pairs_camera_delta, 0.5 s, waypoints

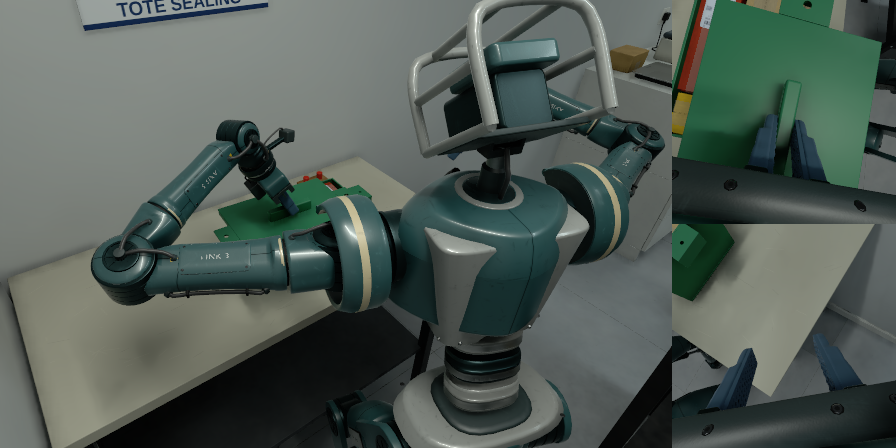R 307 -197 1214, -52 63 57, 18 -58 80, 60. L -99 -38 990, 37 56 74, 54 52 -67, 16. Base. Camera 763, 3 -80 -60

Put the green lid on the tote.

R: position x=+0 y=+0 z=+0 | L: position x=+22 y=-24 z=+52 rotation rx=+0.9 ry=+0.0 rz=+0.1 grip=-6 | base forward=+0 left=+0 turn_left=+0.0
